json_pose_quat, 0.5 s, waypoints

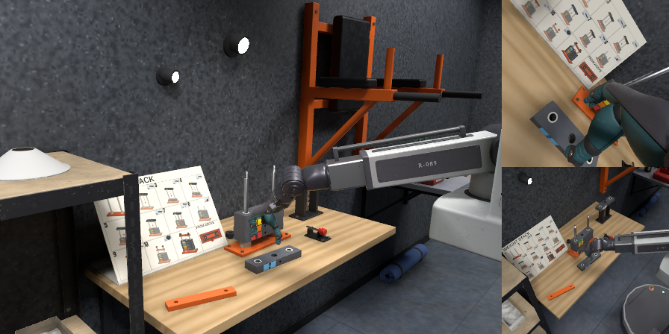R 557 372 97, 2 -15 -99, 98 19 -1, 84, tips 15 -2 122, 24 96 121, 6 97 123, -9 31 79, -18 32 71. Base. Camera -377 1168 586, 77 -60 -21, -61 -79 2
{"arm": {"position": [0.557, 0.372, 0.097], "rotation": [0.054, 0.635, 0.769, -0.054], "gripper": 0.084, "thumb": [0.015, -0.002, 0.122], "index": [0.024, 0.096, 0.121], "middle": [0.006, 0.097, 0.123], "ring": [-0.009, 0.031, 0.079], "little": [-0.018, 0.032, 0.071]}, "base": [0.000, 0.000, 0.000]}

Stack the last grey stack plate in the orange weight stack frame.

{"arm": {"position": [0.557, 0.373, 0.096], "rotation": [0.057, 0.634, 0.769, -0.054], "index": [0.024, 0.096, 0.122], "middle": [0.007, 0.097, 0.123], "ring": [-0.009, 0.031, 0.078]}, "base": [-0.002, -0.029, 0.000]}
